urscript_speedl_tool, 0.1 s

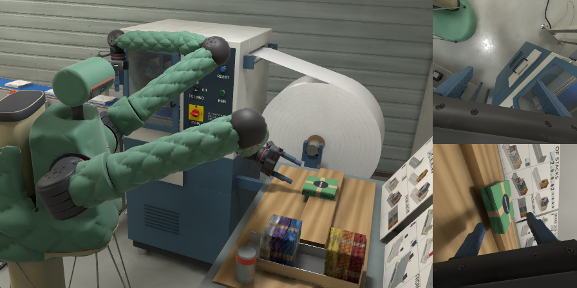R 326 739 1539, 89 32 -34, 29 -95 -12, 75. L -426 554 2011, 0 100 0, -3 0 100, 110. Base. Camera 837, 2 38 92, 100 -4 0

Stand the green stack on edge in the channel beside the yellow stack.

speedl(in_tool([0.004, -0.003, -0.001, 0.00, 0.00, 0.00]), a=5) # right
rq_move(81) # right
speedl(in_tool([0.000, 0.000, 0.000, 0.00, 0.00, 0.00]), a=5) # left
rq_move(0) # left
set_base([0.000, 0.000, 0.00])
